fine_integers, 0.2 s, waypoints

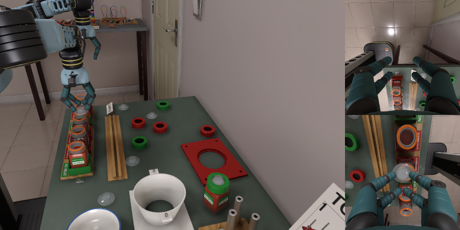R 350 -86 133, 1 -1 -100, -100 1 -1, 25, tips 18 -20 131, 19 21 131, -19 8 127, -19 -10 128. L 374 269 191, 0 0 -100, 100 -2 0, 42, tips 19 29 131, 19 -30 131, -19 -29 131, -19 29 131. Base. Camera 452 -888 538, 23 83 -51, 97 -25 2
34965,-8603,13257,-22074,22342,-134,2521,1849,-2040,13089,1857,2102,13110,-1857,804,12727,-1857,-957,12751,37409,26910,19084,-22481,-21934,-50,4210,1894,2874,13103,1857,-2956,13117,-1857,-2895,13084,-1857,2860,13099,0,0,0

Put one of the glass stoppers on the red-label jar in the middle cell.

33864,-7600,12849,-22143,22311,14,996,1852,-1194,12808,1857,719,12613,-1857,751,12692,-1857,-929,12672,37417,26905,19078,-22483,-21935,-49,4170,1898,2862,13104,1857,-2919,13111,-1857,-2955,13087,-1857,2902,13096,-3,-6,2
